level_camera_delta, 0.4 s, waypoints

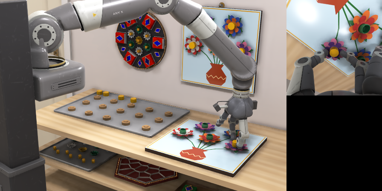R 358 669 1461, 0 100 3, -16 -3 99, 36, tips 0 -31 176, 30 123 159, 0 29 178, -30 118 163. Base. Camera 1527, 0 32 95, 100 -1 0

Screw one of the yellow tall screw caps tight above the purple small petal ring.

R500502501500478500501t500501500i500502498m500500500r500503497 B500500500
